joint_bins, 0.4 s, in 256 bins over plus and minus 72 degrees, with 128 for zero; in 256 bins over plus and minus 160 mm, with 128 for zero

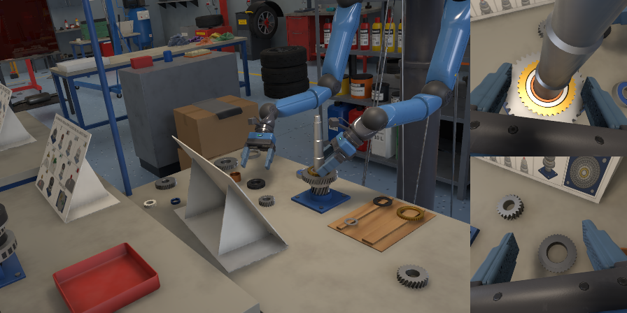R joints 12 15 75 33 -49 135, 676 -251 87, 72 26 -64, 34 -94 0, 83. L joints -11 16 80 35 -59 132, 636 2 124, 49 -59 -65, -77 -64 0, 90. Torso joints 707. Base. Camera 1689 749 695, -63 -68 -37, -70 70 -11

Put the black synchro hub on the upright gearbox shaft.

128 128 125 130 131 125 226 135 118 148 129 115 128 245 128 128 128 128
